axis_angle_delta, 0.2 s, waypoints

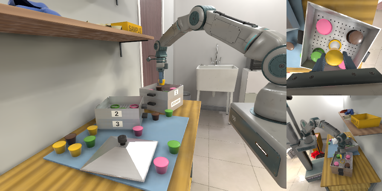R 478 -521 188, -1 1 -100, -8 -100 -1, 47. Camera 401 543 382, 18 -95 -27, -98 -18 -4

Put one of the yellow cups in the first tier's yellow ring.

position: 0.1 -0.4 -0.3; rotation: -0.90 -0.37 0.23 0.3; gripper: 4.5
